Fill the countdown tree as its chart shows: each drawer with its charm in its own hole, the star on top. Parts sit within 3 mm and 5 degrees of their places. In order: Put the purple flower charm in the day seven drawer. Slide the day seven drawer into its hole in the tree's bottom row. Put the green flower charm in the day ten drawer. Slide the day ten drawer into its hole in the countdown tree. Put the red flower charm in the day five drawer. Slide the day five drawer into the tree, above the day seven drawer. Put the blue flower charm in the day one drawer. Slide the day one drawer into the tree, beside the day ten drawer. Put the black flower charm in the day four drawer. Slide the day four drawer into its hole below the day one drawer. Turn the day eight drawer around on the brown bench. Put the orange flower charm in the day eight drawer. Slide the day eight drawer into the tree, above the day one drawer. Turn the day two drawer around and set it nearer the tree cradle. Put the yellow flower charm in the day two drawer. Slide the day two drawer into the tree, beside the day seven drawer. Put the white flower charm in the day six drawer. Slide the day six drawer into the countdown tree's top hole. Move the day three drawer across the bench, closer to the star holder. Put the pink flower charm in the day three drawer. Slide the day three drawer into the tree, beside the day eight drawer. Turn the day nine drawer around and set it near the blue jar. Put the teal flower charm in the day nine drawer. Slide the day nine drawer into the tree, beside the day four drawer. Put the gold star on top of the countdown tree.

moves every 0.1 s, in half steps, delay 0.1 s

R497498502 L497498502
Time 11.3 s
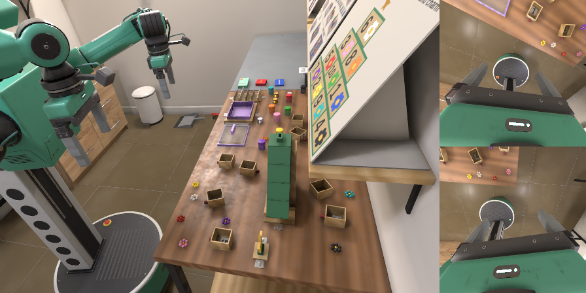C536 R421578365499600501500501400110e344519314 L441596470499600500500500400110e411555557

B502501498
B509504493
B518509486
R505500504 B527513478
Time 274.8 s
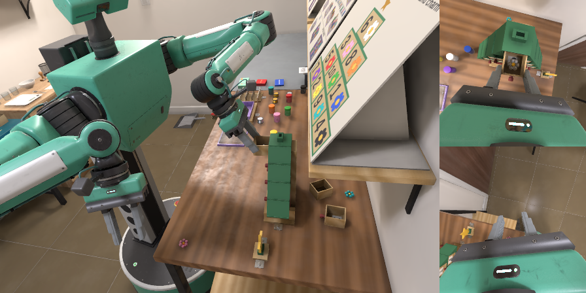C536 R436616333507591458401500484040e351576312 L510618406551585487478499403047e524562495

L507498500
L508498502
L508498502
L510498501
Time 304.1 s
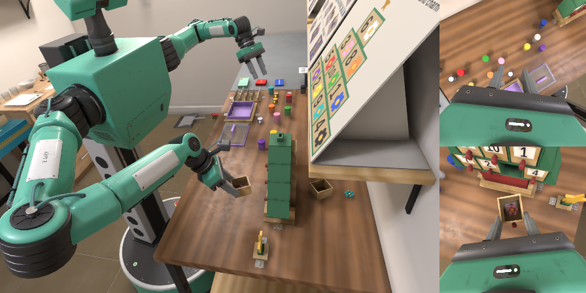C536 R490650398553584508516500401047e414583315 L526617522530586460420500440040e456586619

R510478515501512497500
R510478515501512497500
R510478515502512499500
R514476517501514497500
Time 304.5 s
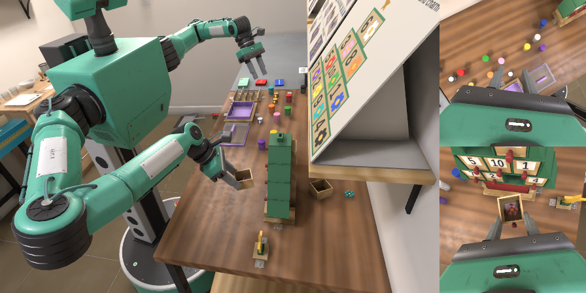C536 R492646401555583503506500400047e420582318 L526617522530586460420500440040e456586619

R516474521499514498500
R516474521499514498500
R518474519501514497500
R519472521501514497500
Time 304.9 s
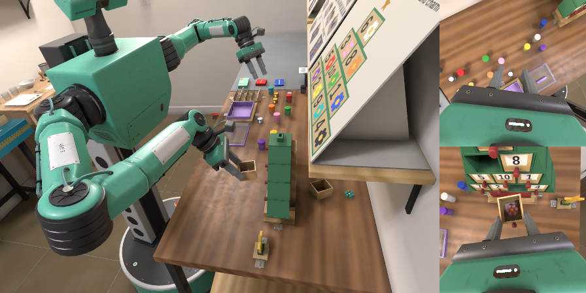C536 R496641405556583497496500400047e428581322 L526617522530586460420500440040e456586619

R523468523501514497500
R528466527501516497500
R528466527501516497500
R524472522498514497500
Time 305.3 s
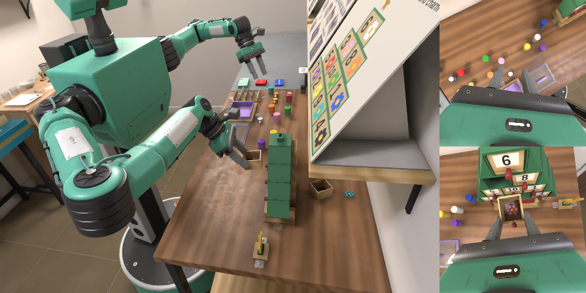C536 R502635410557582491484500401047e438578329 L526617522530586460420500440040e456586619

R519480514499508498500
R509488506501504497500
R500494500
R496498498500500500500
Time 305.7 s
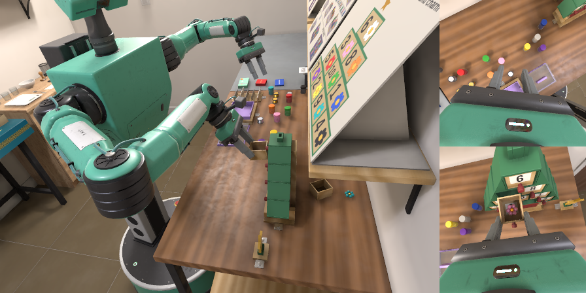C536 R506630414557581486477500403047e444576334 L526617522530586460420500440040e456586619

R497498499
hold
hold
hold
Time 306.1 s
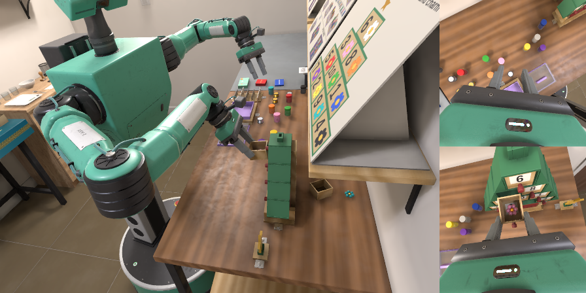C536 R506630414557581486477500403047e444576334 L526617522530586460420500440040e456586619

hold
hold
R496498498
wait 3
R499500498
R503502501499502498500
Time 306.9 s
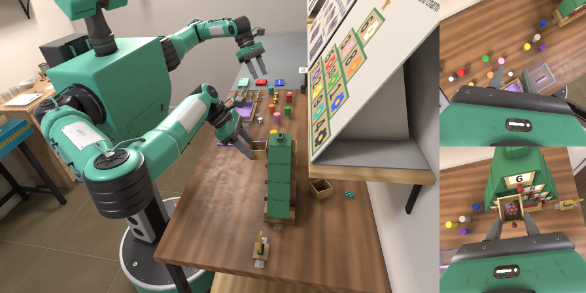C536 R506630414557581486477500403047e444576334 L526617522530586460420500440040e456586619

R504502499497504499500
R506502498
R508502497
R505502497
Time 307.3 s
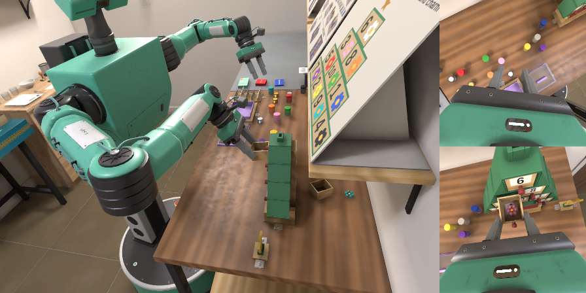C536 R508631414557581484475498403047e445576335 L526617522530586460420500440040e456586619

R505500497501500502500
R505496497503500505500
R505494497503500508500
R505494497501500509500
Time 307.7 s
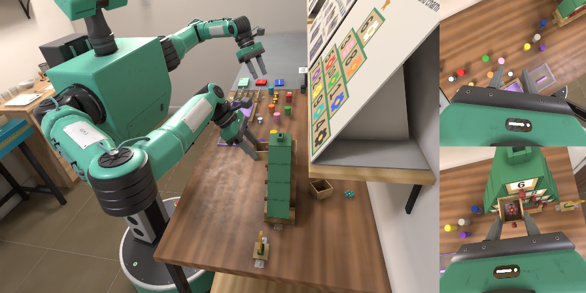C536 R510631413555582486476499403047e445576335 L526617522530586460420500440040e456586619

R505494497501500509500e503486505
R503494498503500508500
R503496498502500506500
R507496496
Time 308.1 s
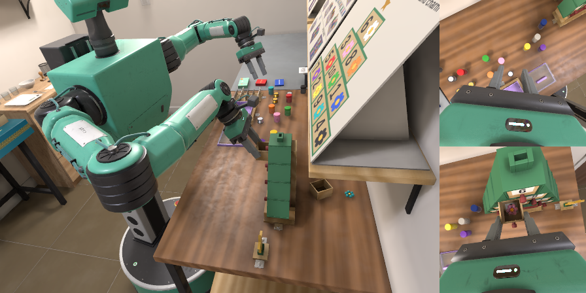C536 R511630413549586487476499403047e446574335 L526617522530586460420500440040e456587619

R507498496
R507498496
R507498496
R508498497
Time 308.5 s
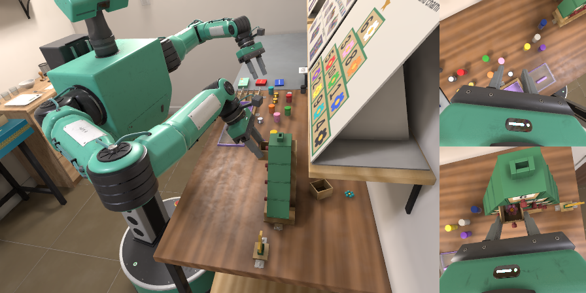C536 R513630413549586487476499403047e446574336 L526617522530586460420500440040e456587619

R508498497
R505498497
R505498497
R507498496
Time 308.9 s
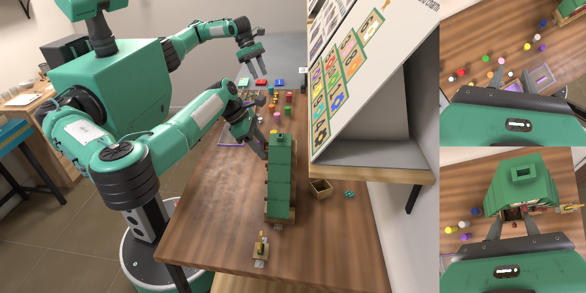C536 R515630412549586487476498403047e446574336 L526617522530586460420500440040e456587619

R505498497500500500510
hold
hold
hold
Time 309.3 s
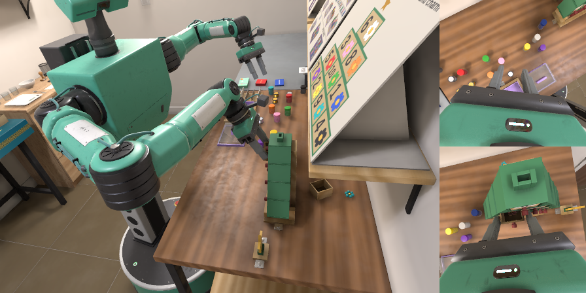C536 R516630412548586487476499403057e447574336 L526617522530586460420500440040e456587619

R496500501
R491500501
R488500501
R487500502
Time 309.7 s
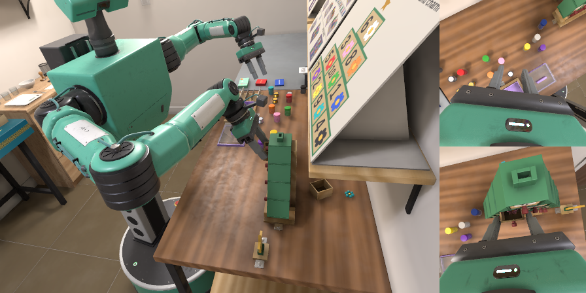C536 R515630412549586487476498403057e447574336 L526617522530586460420500440040e456587619

R487500502
R487502502
R487502502
R487500502
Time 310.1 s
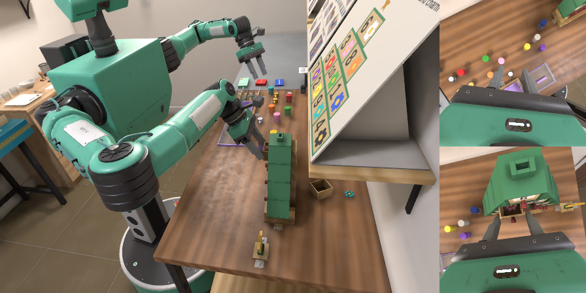C536 R513631413549586487476499403057e446574336 L526617522530586460420500440040e456587619

R487500502
R487500502
hold
R494500499
